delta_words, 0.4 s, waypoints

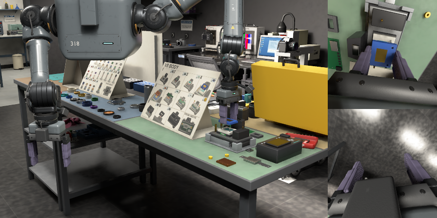R -351 437 1053, 0 100 0, -99 0 15, 94. L 245 414 1393, 0 100 0, -79 0 -61, 47. Base. Camera 1393, 0 26 97, 100 2 0

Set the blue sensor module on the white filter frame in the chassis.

R right 0 L right 1 down 17 tipaway 0 close 10 B500500500
